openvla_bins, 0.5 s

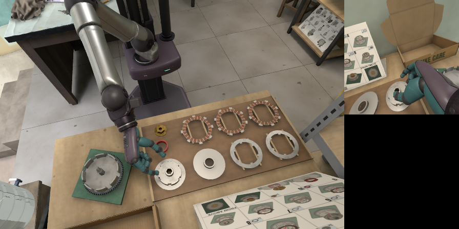R -42 148 609, 76 53 38, -32 81 -49, 26, tips 15 18 125, 15 75 125, 6 43 74, -10 40 66, -22 39 60. Camera 689, -6 -53 -84

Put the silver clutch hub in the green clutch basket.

146 151 156 128 128 128 70 128 128 128 128 128 128 128 128 128 128 128 128 128 128 128
